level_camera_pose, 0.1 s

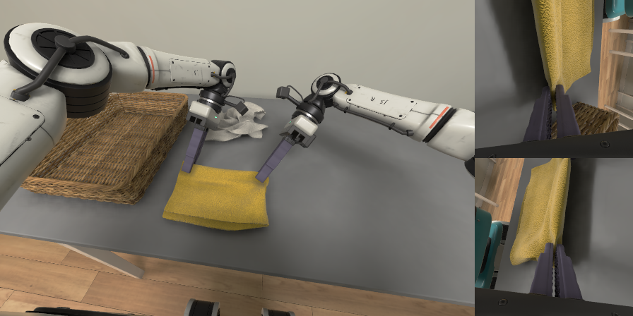R 63 350 275, -58 66 -48, 10 64 76, 4. L -133 350 306, -36 73 -59, -9 -65 -75, 8. Base. Head 6 46. Camera 1172, 0 72 70, 100 0 0
R516587319442566452510564576004 L467587326464573441491435425008 B500500500 E500500

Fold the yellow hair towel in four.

R516587319442566453510564576000 L467587327464573441491435425005
